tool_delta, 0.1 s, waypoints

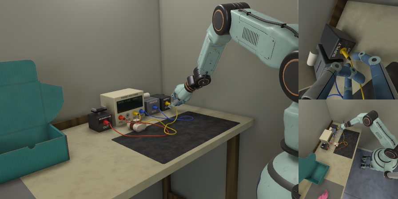R 103 343 1264, -53 64 56, 44 77 -47, 31, tips 0 28 103, 18 11 147, -19 10 146. Base. Camera 391, -1 24 97, 100 5 0

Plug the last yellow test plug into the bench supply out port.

R500500500500500500479t500500500i483489490m518490490 B500499500
